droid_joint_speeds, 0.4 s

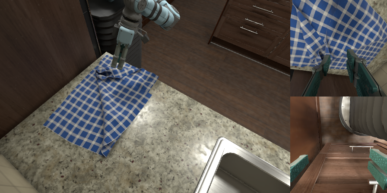R joints -16 13 125 13 -108 8, 223 -253 737, 0 0 -100, 0 100 0, 120. L joints 33 67 105 75 -103 -43, 413 426 1047, 41 -10 -91, 80 53 30, 36. Torso joints 331. Camera 747 768 1527, -46 -28 -85, -57 82 3

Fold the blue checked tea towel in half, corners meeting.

[0.00, 0.00, 0.00, 0.00, 0.00, 0.00, 0.00, -0.02, -0.05, 0.08, -0.33, -0.10, 0.63, 0.67, 0.000]
